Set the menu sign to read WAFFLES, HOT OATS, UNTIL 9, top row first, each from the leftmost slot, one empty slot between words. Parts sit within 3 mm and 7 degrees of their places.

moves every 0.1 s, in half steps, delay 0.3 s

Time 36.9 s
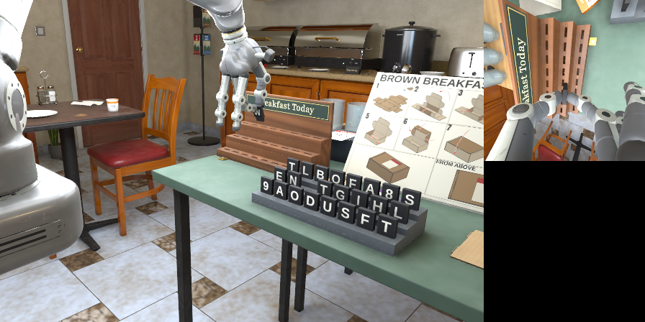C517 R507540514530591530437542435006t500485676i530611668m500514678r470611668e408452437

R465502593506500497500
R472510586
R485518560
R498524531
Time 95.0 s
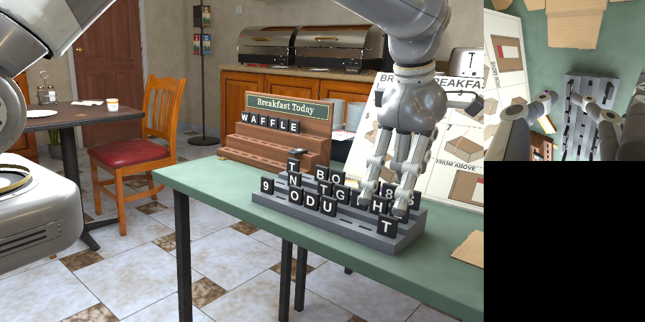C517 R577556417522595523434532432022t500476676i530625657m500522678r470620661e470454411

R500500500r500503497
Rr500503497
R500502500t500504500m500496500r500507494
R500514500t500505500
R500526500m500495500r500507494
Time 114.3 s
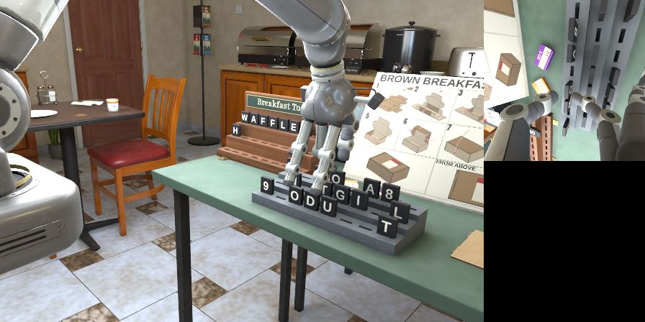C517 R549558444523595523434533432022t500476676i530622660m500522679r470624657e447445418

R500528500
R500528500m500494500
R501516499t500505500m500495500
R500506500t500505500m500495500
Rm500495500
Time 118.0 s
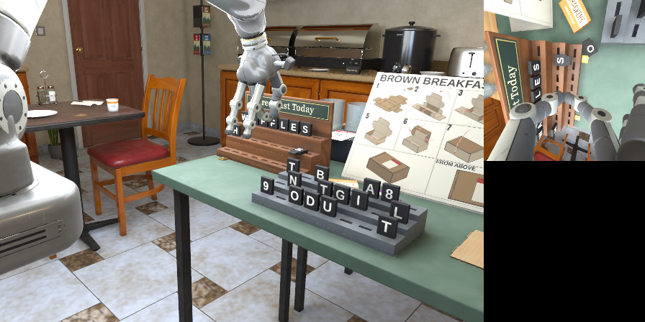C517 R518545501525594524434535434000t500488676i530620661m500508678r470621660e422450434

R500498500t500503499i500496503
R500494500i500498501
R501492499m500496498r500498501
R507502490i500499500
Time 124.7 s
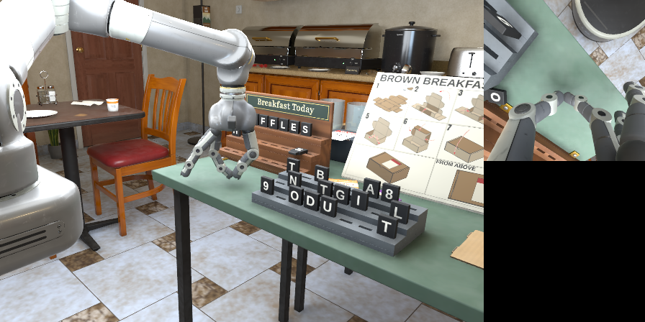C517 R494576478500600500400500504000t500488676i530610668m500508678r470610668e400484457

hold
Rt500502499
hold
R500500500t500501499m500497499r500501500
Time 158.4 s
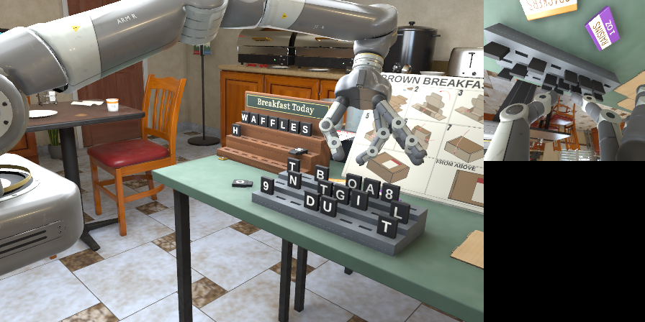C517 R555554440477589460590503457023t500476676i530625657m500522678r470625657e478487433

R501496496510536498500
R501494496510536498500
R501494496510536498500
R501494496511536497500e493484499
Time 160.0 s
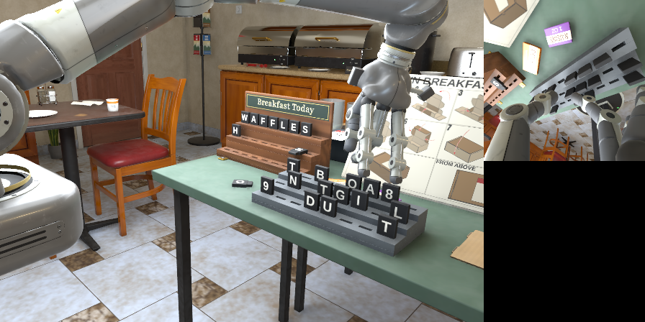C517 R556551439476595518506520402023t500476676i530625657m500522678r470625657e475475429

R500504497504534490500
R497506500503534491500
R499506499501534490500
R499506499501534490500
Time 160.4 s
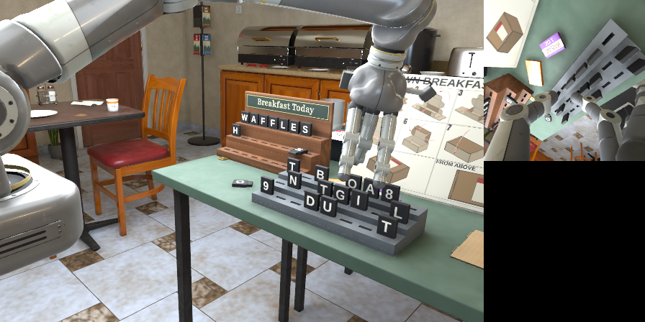C517 R557552438491596527478524406023t500476676i530625657m500522678r470625657e467474434

R497506500501534490500
R497506500500536489500
R497508500498536490500e458538543
R499510501498532490500
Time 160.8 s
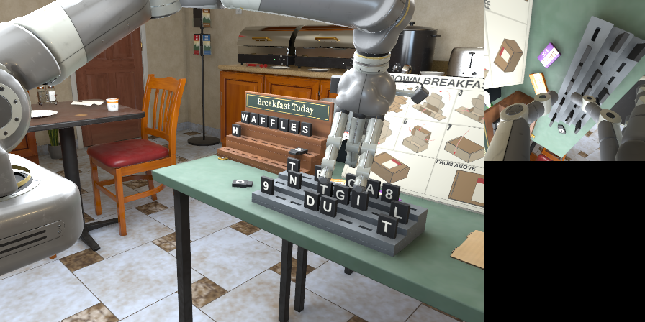C517 R557553438505595529455528415023t500476676i530625657m500522678r470625657e459476441

R500516500497524492500
R499520499498516496500
R500518500500508497500
R500510500
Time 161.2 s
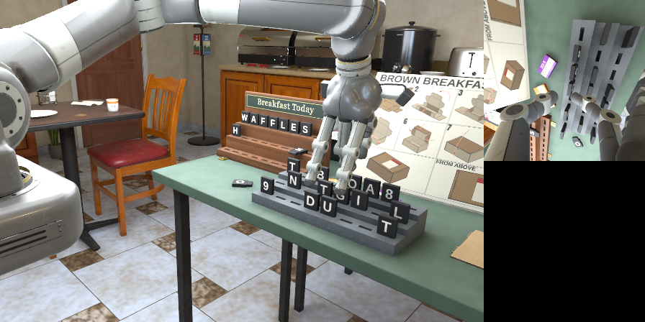C517 R557555438519595526439532428023t500476676i530625657m500522678r470625657e450483450

hold
hold
hold
R499514499t500505500m500494500
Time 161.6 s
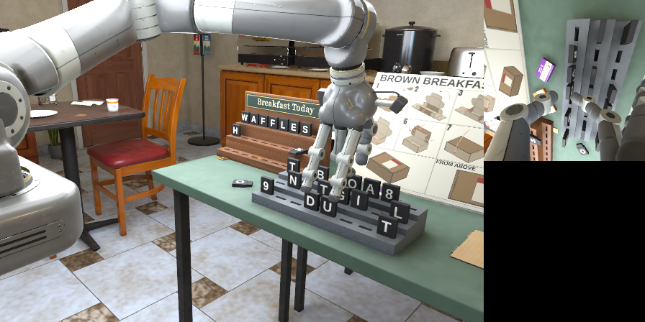C517 R557558438523594524434533432023t500476676i530625657m500522678r470625657e447487453

R499528499
R499528499t500505500m500494500
R499516501t500505500m500494500
R499506499t500505500m500494500
R500502500t500505500m500494500
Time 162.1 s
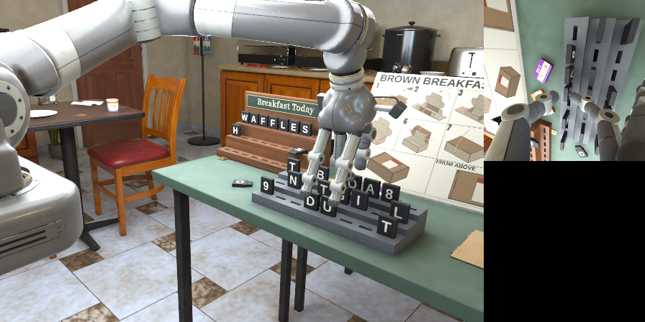C517 R556561437523594524434533432016t500479676i530625657m500518678r470625657e448489453

Rt500501500m500497499
Rt500502498i500496504m500495497r500496503
Ri500493506r500494505
Rt500505499i500493506m500494498r500493506
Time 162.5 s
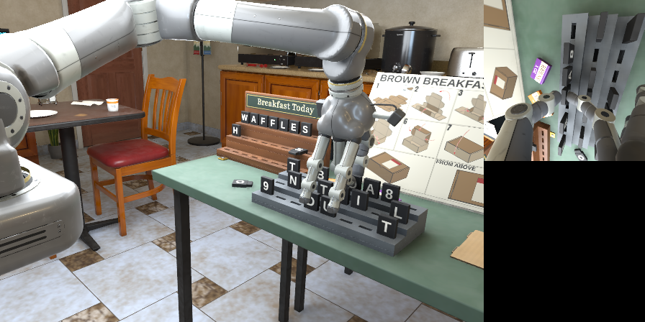C517 R556564438523594524434533432008t500483676i530625657m500514679r470625657e448490454

R500498500r500492506
R500490500i500495504r500492506
R500482500
R500464500i500496503m500493497r500496503
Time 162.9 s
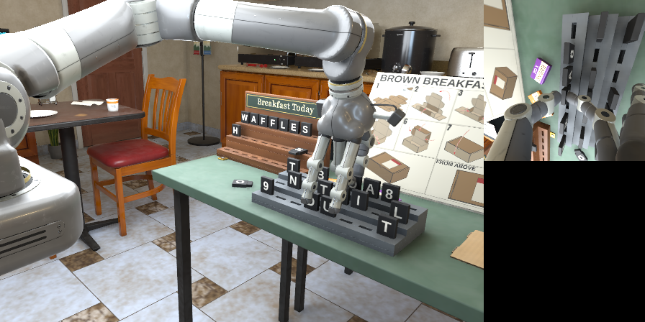C517 R556564438523594524434533432007t500483676i530619662m500513678r470620661e448490454

R499448501
R491442516e484478496
R479446535
R463462561i500498501m500494498
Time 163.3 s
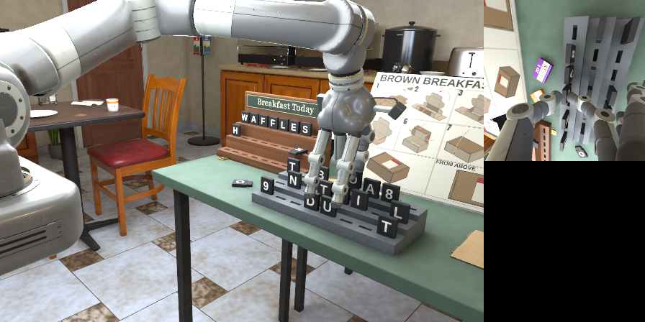C517 R556559438523594524434533432006t500484676i530615665m500513679r470612667e447487453

R452478581
R447492592
R445500594i500499501r500499500e436526525
R445502591e439530522
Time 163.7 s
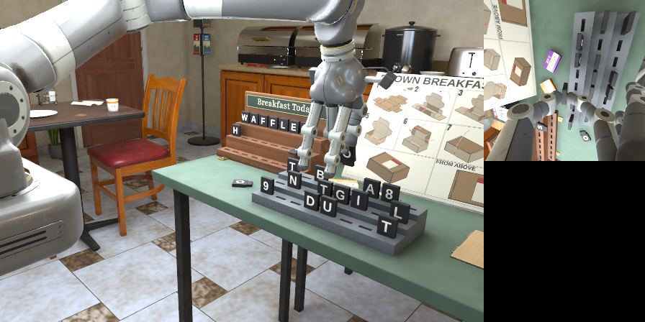C517 R551548445523594524434533432005t500484676i530613666m500513678r470611667e440483454

R445502591e443528518
R444504593
R444504593500502500500
R445502591
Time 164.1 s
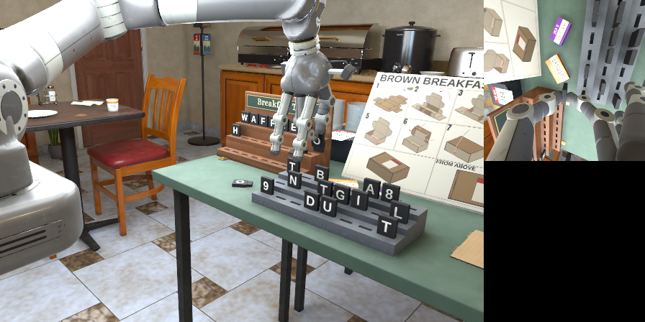C517 R539547466523594523434533432005t500484676i530611667m500513679r470610668e425488459

R447502592
R447504592e462528506
R444504593e468530505
R444502593e473528505
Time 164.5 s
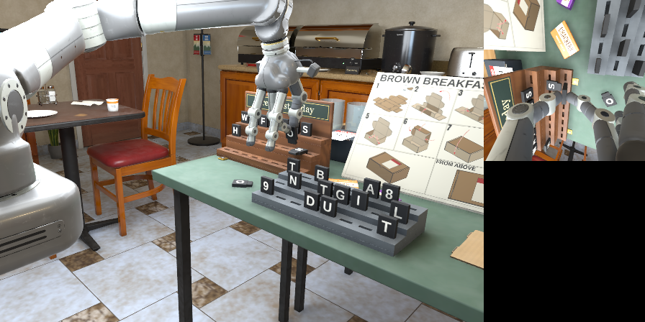C517 R528548484523594523434533433005t500484676i530611668m500513679r470610668e413494462

R445502591501500501500e477526504
R447506590
R447508592
R451512588
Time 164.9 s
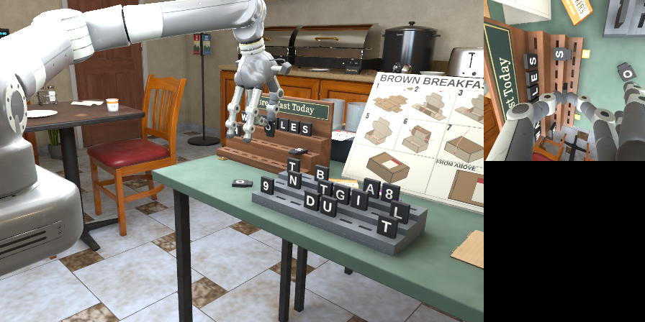C517 R516548505523595523433533433005t500484676i530611668m500513679r470610668e405500463

R459518579
R475524556
R491526530e503526503
R499518513
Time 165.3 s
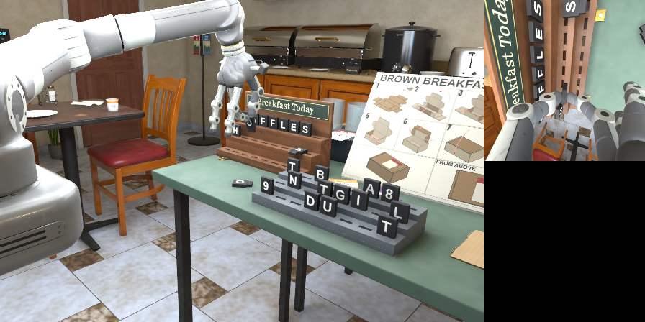C517 R502550528523595522433532433005t500484676i530611668m500513679r470610668e403505463

R502508504
hold
R501500499
hold
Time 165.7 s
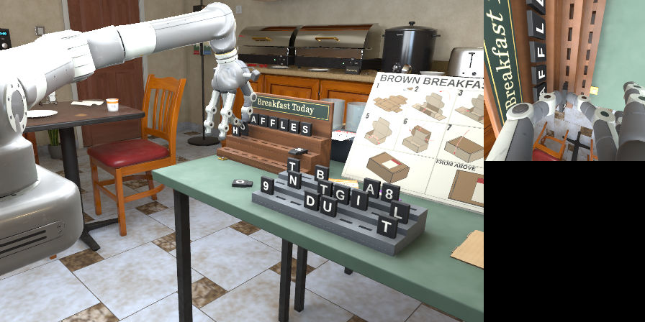C517 R499555537523595523433532433005t500484676i530611668m500513679r470610668e405510464

hold
R499508499
R499514499
R500512500
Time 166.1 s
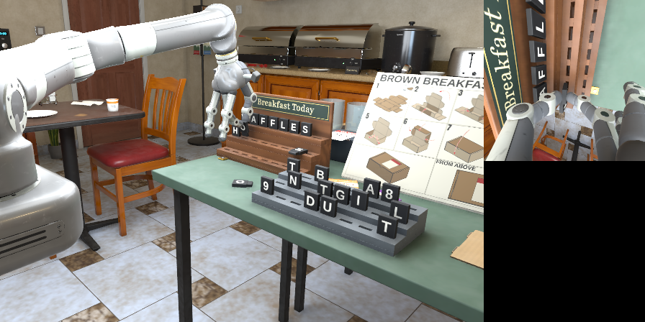C517 R499556537523595523433533433005t500484676i530611668m500513679r470610668e405510464

R501508501
R501506501
R501504501
R504504504504502496500
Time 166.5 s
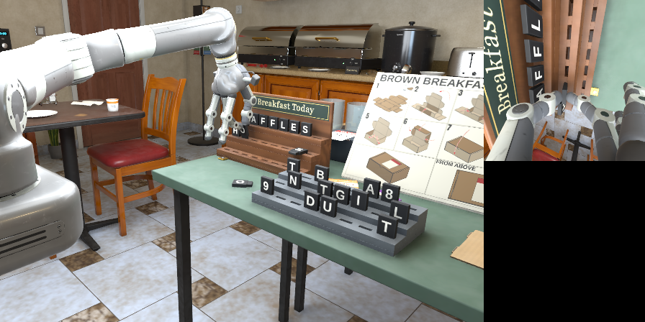C517 R499558537523595523433533433005t500484676i530611668m500513679r470610668e404511464

R509504508507502493500
R506502505505500494500
R504500501
hold
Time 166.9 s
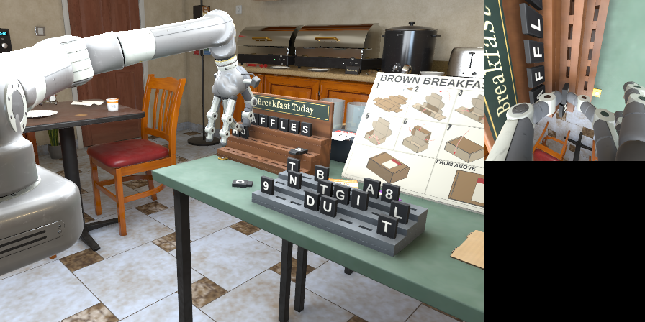C517 R500559538525594525433535434006t500484676i530611668m500513679r470610668e404512464

hold
Rt500502499m500496499
Rt500501500m500499500
R500502500t500499500m500501500
Rt500497500m500502500
Rt500496500m500503499
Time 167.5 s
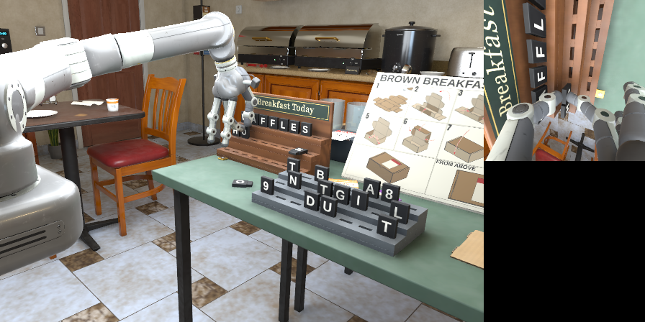C517 R500559538526593526434537435006t500484676i530611668m500513679r470610668e403514464

Rt500494500m500504499
Rt500490500i500507495m500507499r500507495
Rt500489501i500510492r500510493
Rt500488501i500511491r500510493
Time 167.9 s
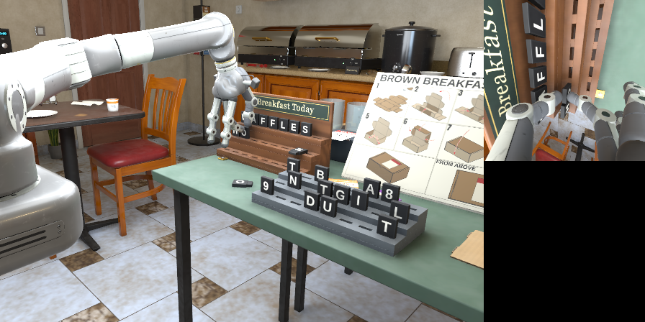C517 R500559538526593527434537435008t500484676i530611668m500516679r470610668e402514464

Rt500489501i500508493m500501500r500508494
Rt500488502r500506496
Ri500503498
Rt500491503
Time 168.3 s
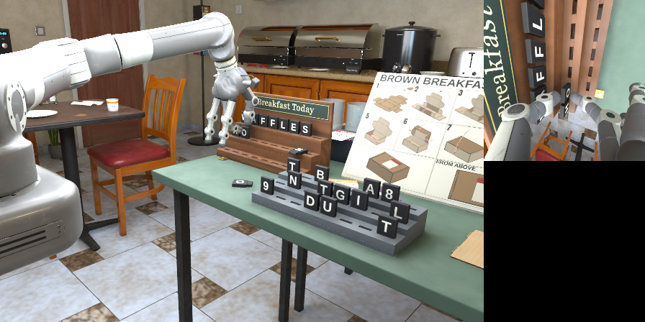C517 R500559538526593526434537435018t500480674i530619662m500522678r470619662e402514464

R499496499t500502501i500501499
R497488494t500505500r500502498
R493478490t500506499
R492470485
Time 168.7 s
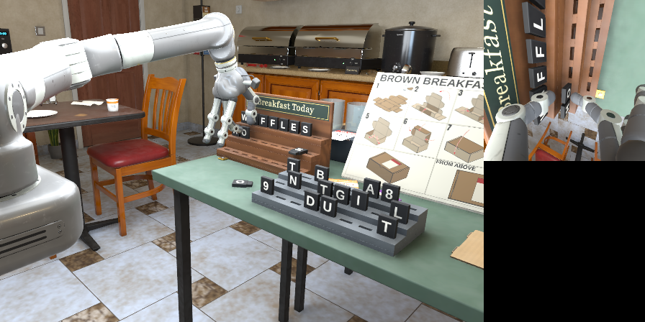C517 R500560539526593526434537435028t500470676i530625657m500522678r470623658e403514464

R499470466
R509474449t500501500e483482495
R520482434e491482497
R531490422e493482496
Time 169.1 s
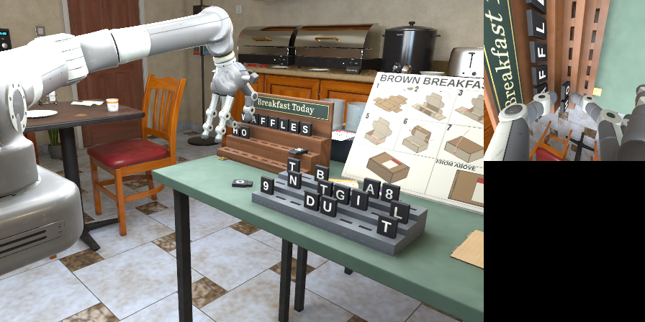C517 R499555537527593527434538435024t500475676i530624657m500522678r470623659e400511464

R539498411497500500500e500482497
R543504406e507480498
R546508406499500501500e517478499
R548508405e523478499
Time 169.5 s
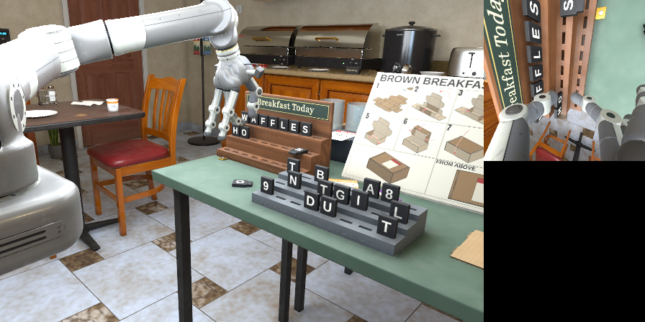C517 R503551522527593527434538435023t500476676i530625657m500522678r470623659e397507463

R547506402e528476499
R546508404496500502500e531474499
R546508406e540474499
R546508406e541476497
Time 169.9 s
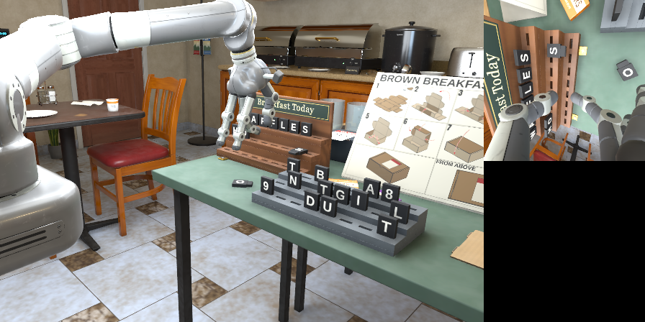C517 R512552504526593527434537434023t500476676i530625657m500522678r470623659e400502462

R546506404499500501500e548474495
R546506404e552474494
R546506404e556474492
R545508405497500500500e559474489
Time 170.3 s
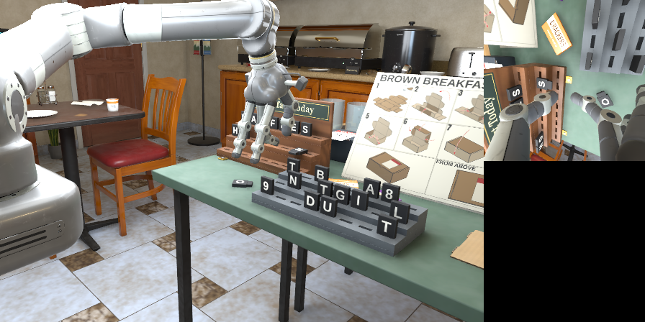C517 R524554479525593526434536434023t500476676i530625657m500522678r470623659e408496462

R548508405496500502500e565476486
R548506405e570478483
R545506405e570480481
R545506405e573482478
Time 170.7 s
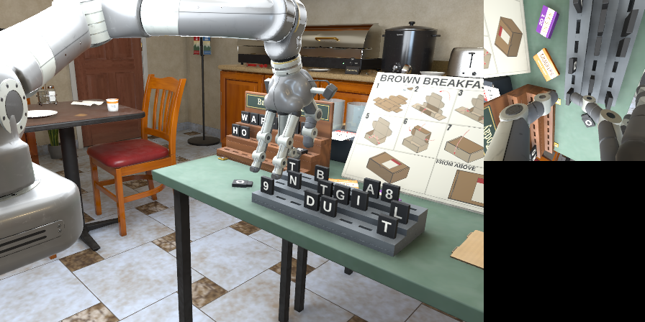C517 R534556458524594525435535433023t500476676i530625657m500522678r470623659e420490460

R546508404499500501500e577484473
R546508404
R548508405
R546508406
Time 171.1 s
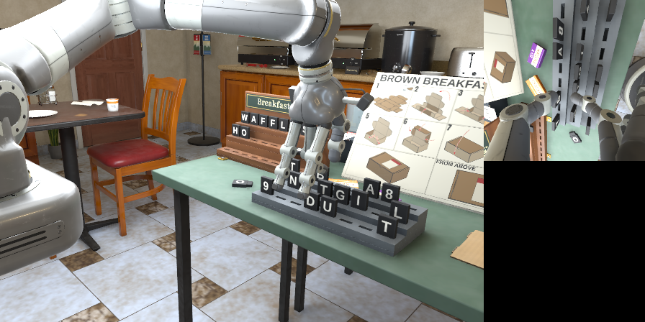C517 R543557439524594524434534433023t500476676i530625657m500522678r470623659e436485455

R543510409
R538512418e564504464
R526516442
R516518465
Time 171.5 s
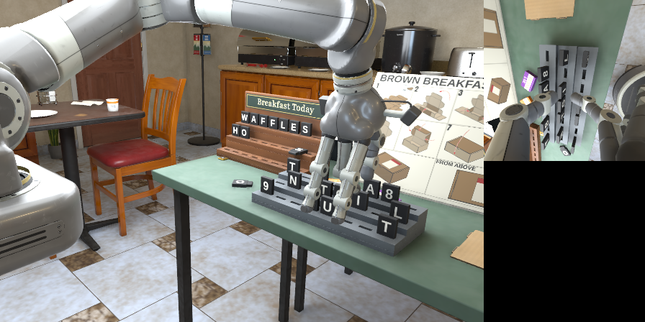C517 R555559415523594524434533432023t500476676i530625657m500522678r470623659e454481447

R507514484497500500500
R501508496
hold
hold
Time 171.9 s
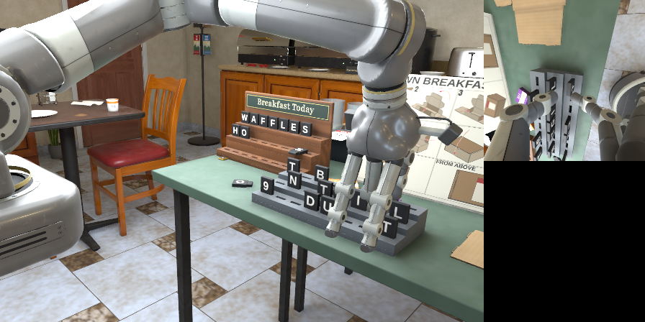C517 R561563401523594524434533432023t500476676i530625657m500522678r470623659e465482440

hold
R501516501t500505500m500495500r500502498
R501530501
R500526500m500495500
